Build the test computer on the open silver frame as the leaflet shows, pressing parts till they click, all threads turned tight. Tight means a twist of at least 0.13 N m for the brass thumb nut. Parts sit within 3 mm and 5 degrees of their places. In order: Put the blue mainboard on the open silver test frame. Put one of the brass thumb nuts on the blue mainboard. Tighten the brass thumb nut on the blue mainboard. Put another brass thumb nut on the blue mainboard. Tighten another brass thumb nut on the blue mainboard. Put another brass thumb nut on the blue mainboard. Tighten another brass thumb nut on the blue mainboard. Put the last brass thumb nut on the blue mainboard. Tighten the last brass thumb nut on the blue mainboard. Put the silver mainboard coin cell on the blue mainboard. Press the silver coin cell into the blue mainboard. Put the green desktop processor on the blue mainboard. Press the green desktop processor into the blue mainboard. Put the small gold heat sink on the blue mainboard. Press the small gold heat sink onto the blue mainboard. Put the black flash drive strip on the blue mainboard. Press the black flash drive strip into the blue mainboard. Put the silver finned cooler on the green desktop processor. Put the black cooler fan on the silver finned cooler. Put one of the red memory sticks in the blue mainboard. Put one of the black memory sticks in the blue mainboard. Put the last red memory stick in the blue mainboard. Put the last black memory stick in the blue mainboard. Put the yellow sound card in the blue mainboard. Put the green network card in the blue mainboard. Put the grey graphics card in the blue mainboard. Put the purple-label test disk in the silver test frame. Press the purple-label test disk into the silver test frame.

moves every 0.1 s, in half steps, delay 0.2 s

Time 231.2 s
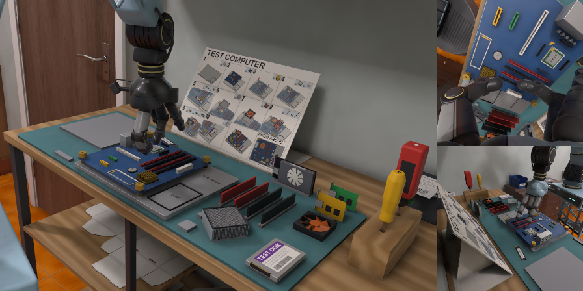C523 R469603487503600500519500598029t500473658i530625657m500525660r470625657e435455407

R498510571503432497500
R498508571504432496500
R500508569504432496500
R500508569504432496500
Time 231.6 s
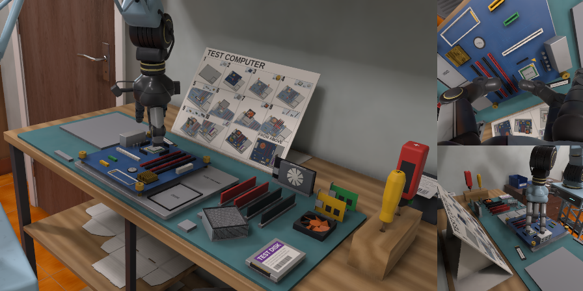C523 R469605502505600502467499595032t500471658i530625657m500526660r470625657e440460415

R500510569504432499500
R500510569504432499500
R501508571504432499500
R500508569506432500500
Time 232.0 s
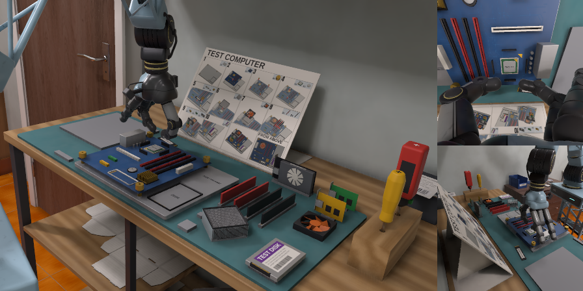C523 R469607518504600507425498566032t500471658i530625657m500526660r470625657e447466422

R501508568506432500500
R501508568506434500500
R500510566506436500500
R500514558506444500500
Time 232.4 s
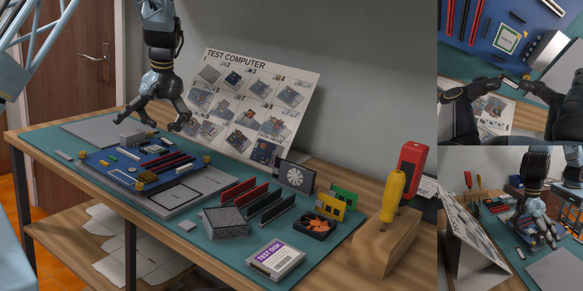C523 R469609533500599511402497519032t500471658i530625657m500526660r470625657e458474429

R502520545504456502500
R499530534504468502500
R501542521503480500500
R501538510503490500500
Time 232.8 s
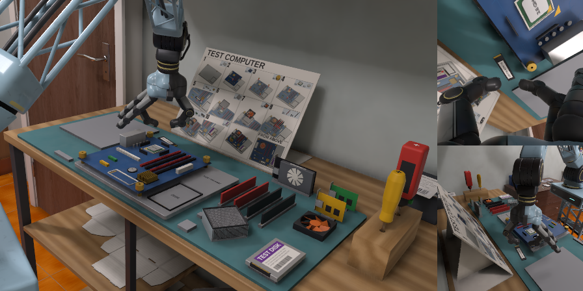C523 R469612545494599512402497481032t500471658i530625657m500526660r470625657e468485435

R500526503
R500512500
hold
hold
